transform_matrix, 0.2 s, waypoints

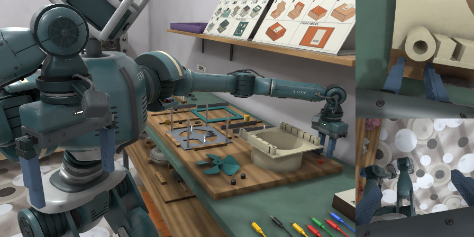R 299 -268 1099, 0 0 -100, 0 -100 0, 110. L 475 607 865, 0 1 -100, -85 53 1, 30. Base. Camera 658 -505 1333, -56 76 -33, 80 60 1
right matrix: 1.000 0.000 0.000 0.299 0.000 -1.000 0.001 -0.268 0.000 -0.001 -1.000 1.099; gripper: 0.110
left matrix: -0.531 -0.847 -0.004 0.475 -0.847 0.531 0.007 0.607 -0.004 0.008 -1.000 0.865; gripper: 0.030
base: 0.000 0.000 0.000

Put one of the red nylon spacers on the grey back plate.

right matrix: 1.000 0.000 0.000 0.300 0.000 -1.000 0.001 -0.268 0.000 -0.001 -1.000 1.099
left matrix: -0.539 -0.842 0.002 0.470 -0.842 0.539 0.004 0.595 -0.004 0.000 -1.000 0.839
